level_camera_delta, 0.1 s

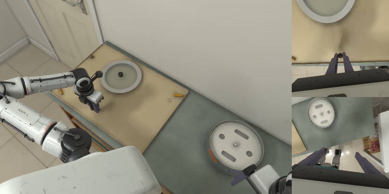R 261 653 63, 0 100 0, 46 0 -89, 128. L -278 956 530, -1 100 1, 87 1 -50, 20. Base. Camera 1808, -2 85 53, 100 3 0

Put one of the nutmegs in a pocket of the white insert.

R500500500 L551491485500509499480 B500500500
